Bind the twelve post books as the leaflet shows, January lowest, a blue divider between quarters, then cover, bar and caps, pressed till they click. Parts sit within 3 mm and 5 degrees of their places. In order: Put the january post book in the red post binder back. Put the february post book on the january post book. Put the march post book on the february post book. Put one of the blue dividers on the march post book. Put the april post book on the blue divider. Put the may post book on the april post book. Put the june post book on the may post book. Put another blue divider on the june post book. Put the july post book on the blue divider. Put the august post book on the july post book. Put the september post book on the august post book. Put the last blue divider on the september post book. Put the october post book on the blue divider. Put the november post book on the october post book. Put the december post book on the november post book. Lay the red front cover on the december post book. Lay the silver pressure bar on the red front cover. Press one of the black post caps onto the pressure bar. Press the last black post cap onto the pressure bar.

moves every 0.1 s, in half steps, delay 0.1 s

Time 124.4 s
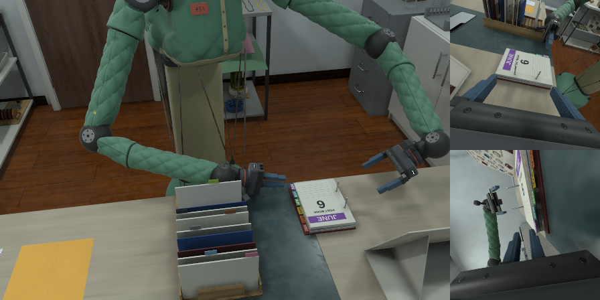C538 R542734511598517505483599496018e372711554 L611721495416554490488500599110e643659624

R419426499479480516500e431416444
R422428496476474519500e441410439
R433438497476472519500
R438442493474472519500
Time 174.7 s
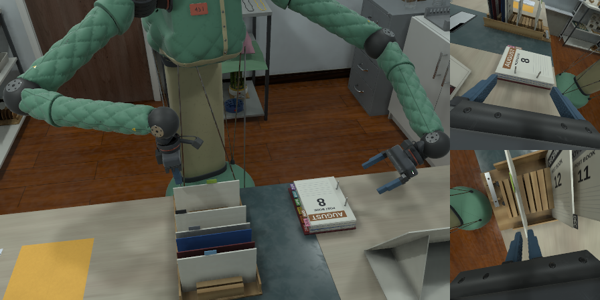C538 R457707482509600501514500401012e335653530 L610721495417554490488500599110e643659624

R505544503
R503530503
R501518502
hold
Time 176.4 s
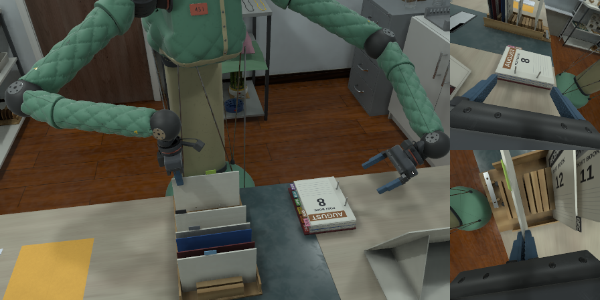C538 R458705482509600501514500401003e336654530 L610721495417554490488500599110e644659624

R501386502
R502386501
R507394504502500499500
R519406509503504497500
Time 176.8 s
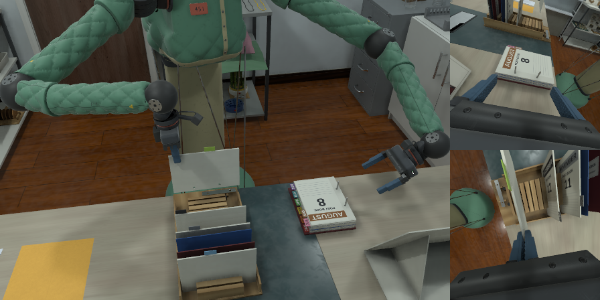C538 R458682482509600501514500401003e336646526 L610721495416554490488500599110e643659624

R542422520507508494500
R565430528512512491500
R584448536519518487500
R591470538522522482500
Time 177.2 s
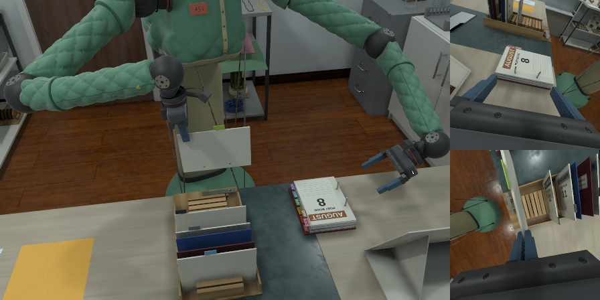C538 R468667486513599507508506400003e343645520 L610721495417554490488500599110e643659624

R591490538524526481500
R581500534524526481500e552538484
R573510533524524481500
R566514530524524479500
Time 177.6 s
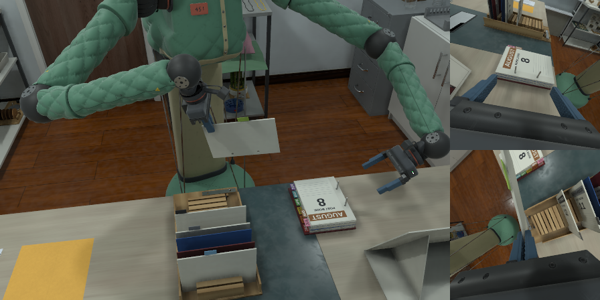C538 R486665493528594520492523403003e354651516 L611721495416554490488500599110e644659624

R561520527524526479500
R558522524524526479500
R558524522525526479500
R553526519524526481500
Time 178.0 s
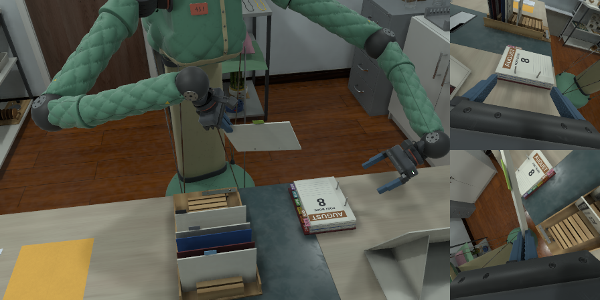C538 R500670498545585528479541411003e359660517 L611721495416554490488500599110e644659624

R551528520524526481500
R549528520524524479500
R546528519524524479500
R546530517524526479500
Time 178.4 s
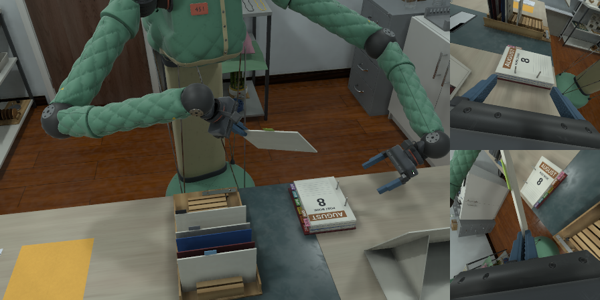C538 R510676502561572533471559424003e362670522 L611721495416554490488500599110e644659624

R543530515524526481500
R543534514524526481500
R543536514524526481500
R543536514522526480500
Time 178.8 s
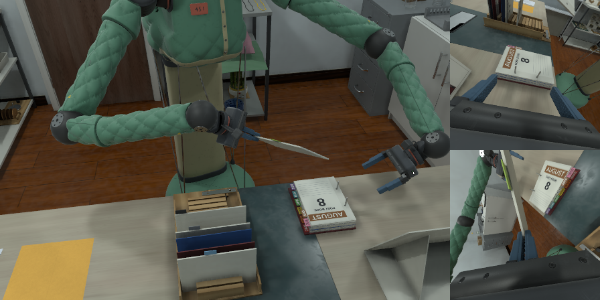C538 R520683504575558532467574442003e363682528 L611721495416554490488500599110e644659624

R543538514524526479500
R540538512524524479500
R540542512524524481500
R542544512524526481500
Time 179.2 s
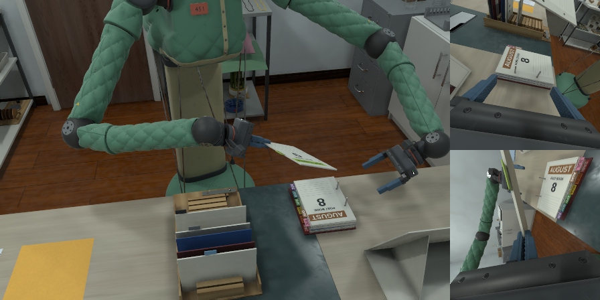C538 R529692507587542526469587461003e366694538 L611721495416554490488500599110e644659624

R546550511522526482500
R546554511522526480500e537562554
R551564513522526480500e545566561
R555572512522524482500e555570568
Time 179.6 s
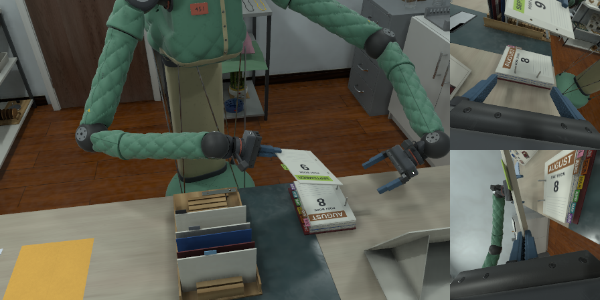C538 R539703509595526514476595482003e371707549 L611721495416554490488500599110e643659624

R555572514519520485500e564566564
R551568512513516488500
R542558510509510494500
R533542506503504497500
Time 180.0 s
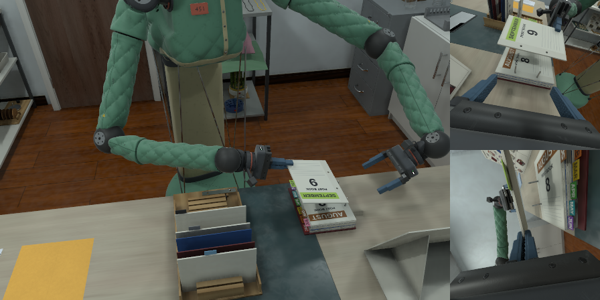C538 R550718511599516504484599497003e381720562 L611721496416554490488500599110e643659624

R519524503501502498500
R511514503
hold
hold
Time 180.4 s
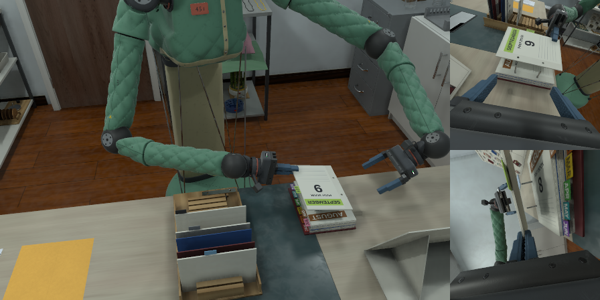C538 R555723511599515503485599499003e386723566 L611721495416554490488500599110e643659624

hold
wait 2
R496498501
hold
R496496501
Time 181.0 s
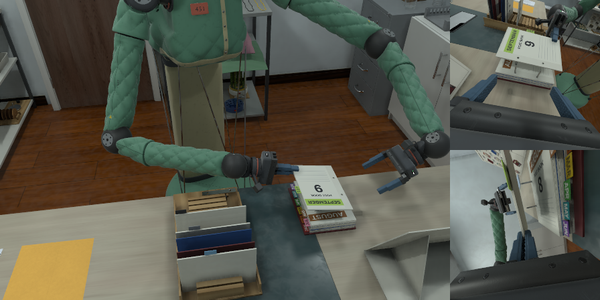C538 R554723511599515503485599498003e387723566 L611721495416554490488500599110e643659624

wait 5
R506498500
R517498502498500499500
R523502502
R521508503
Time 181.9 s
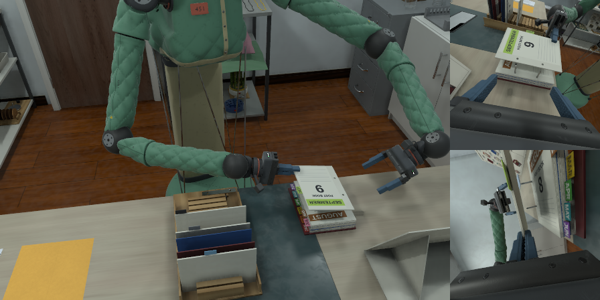C538 R556724511599515503485599498003e388723565 L611721495416554490488500599110e643659624

R513512503
R503512503
R496516501
R496518501
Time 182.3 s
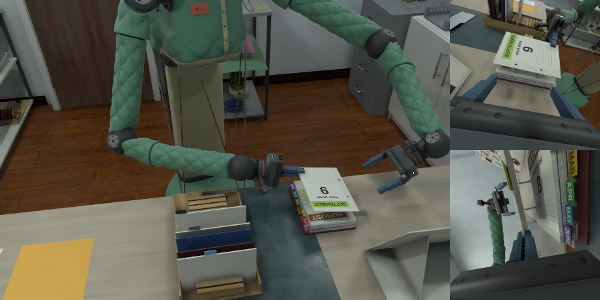C538 R560726512599515503485599498003e392725566 L611721495416554490488500599110e643659624

R498526501
R498532501
R498526501
R499514502
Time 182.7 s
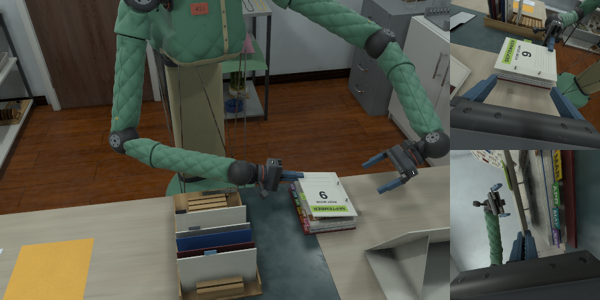C538 R559732511599515503485599498003e393726569 L611721495416554490488500599110e643659624

hold
hold
R498496501
hold
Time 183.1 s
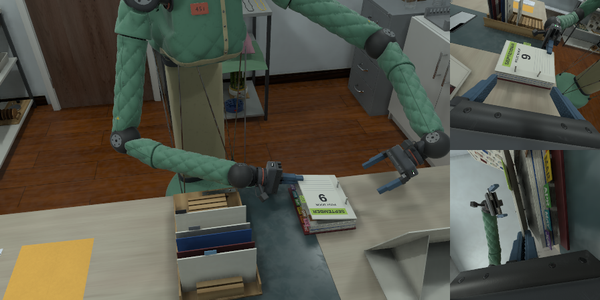C538 R559735512599515503485599498003e393727570 L611721495416554490488500599110e643659624

R498496501500500500515
hold
hold
hold
R496498501
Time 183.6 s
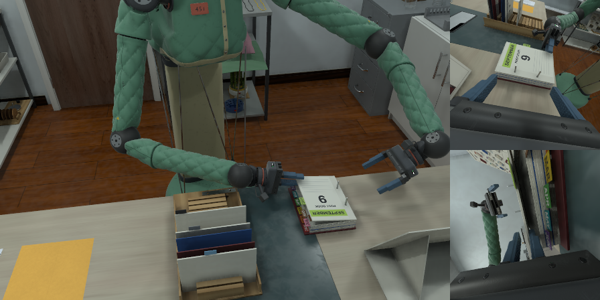C538 R559735511599515503485599498018e393727570 L611721495416554490488500599110e643659624

R488498501
R475496500
R459496501
R446496500
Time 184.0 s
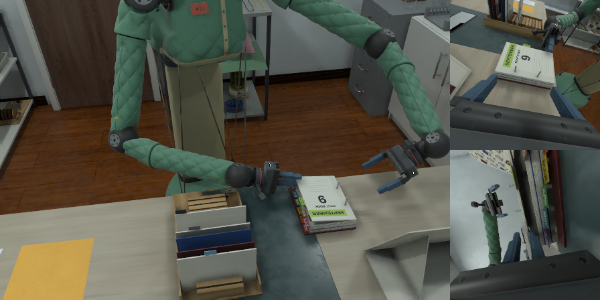C538 R557734511599515503485599498018e392727570 L611721495416554490488500599110e643659624

R443492496
R444482492498500501500e461486492
R438466483495496503500
R433448474493492506500
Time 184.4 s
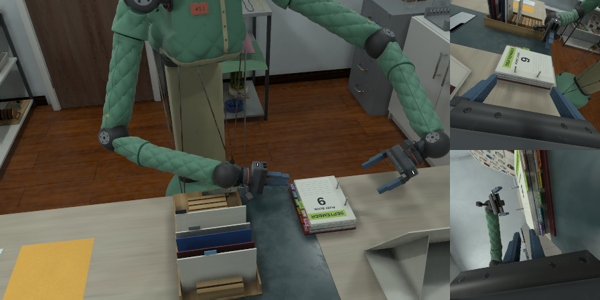C538 R545733510599516503485599497018e382725572 L611721496416554490488500599110e643659624

R427436465486484510500
R424434462481480513500
R429438465479476516500
R435442463478476518500
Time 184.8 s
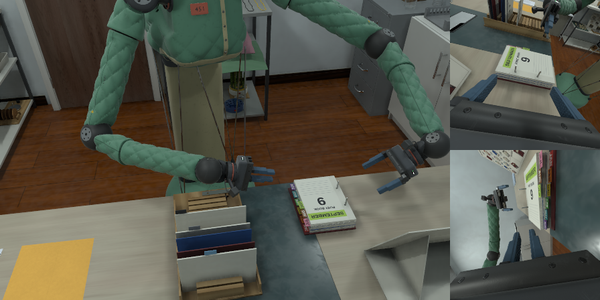C538 R531721503596524512478596485018e370715562 L611721495416554490488500599110e643659624

R442450470476474519500
R446454469476474519500
R449460470476474519500
R451462470476474519500
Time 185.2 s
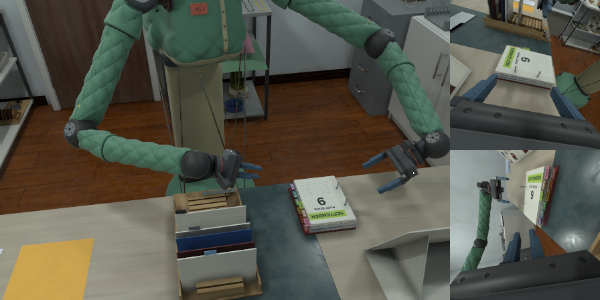C538 R519711496589539523470589465018e362703549 L611721495416554490488500599110e643659624

R451464471476474519500
R453464471478474518500
R455468470478476518500
R456468468476476519500
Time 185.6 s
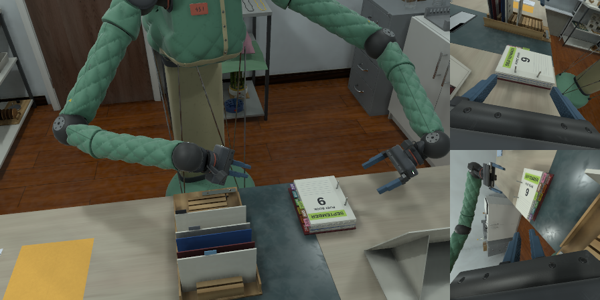C538 R510704490578555530467577445018e359691539 L611721495416554490488500599110e643659624

R457468470476476519500e506448453
R456470468478476518500e509448454
R456468466476474519500
R456470466476474519500
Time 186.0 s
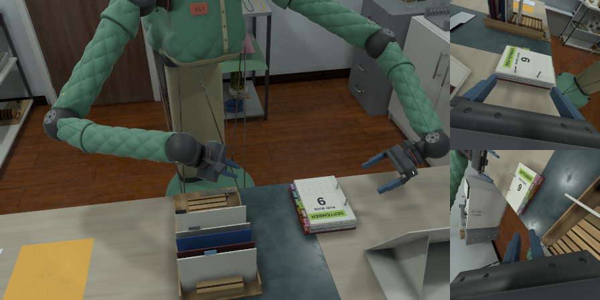C538 R501699483564569532469562428018e357680531 L611721495416554490488500599110e644659624

R455472464476476519500
R454472460476476519500
R459472461478476518500
R458472457476474519500
